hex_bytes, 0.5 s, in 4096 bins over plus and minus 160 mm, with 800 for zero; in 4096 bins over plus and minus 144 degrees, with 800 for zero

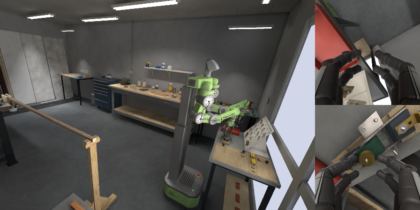R 820 703 1360, -6 99 13, -91 0 -40, 38, tips 18 -27 146, 18 27 147, -18 27 146, -18 -27 147. L 1081 669 1581, 0 100 0, 89 0 46, 26, tips 18 21 146, 18 -21 147, -18 -21 147, -18 21 147. Base. Camera 766, 3 32 95, 100 -8 0

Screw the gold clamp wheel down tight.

8708C07F0781800499B33800800800800800800800800800800800800800800800800800800CC2800800800800800800800800800800800800800800800
